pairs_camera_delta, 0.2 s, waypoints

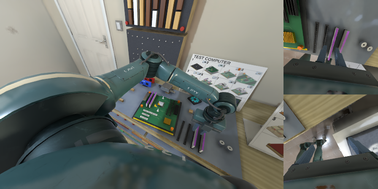R 503 322 141, 0 71 70, 69 50 -51, 110. L 284 179 474, -1 71 70, 86 37 -37, 26. Base. Head 46 44. Camera 545, 0 -71 -70

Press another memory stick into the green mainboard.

R: position x=-1 y=+0 z=+0 | L: position x=+4 y=+4 z=-4 rotation rx=+0.0 ry=+0.3 rz=-0.2 | base forward=+0 left=+0 turn_left=-0.1 | head pan=-0.1 tilt=+0.0
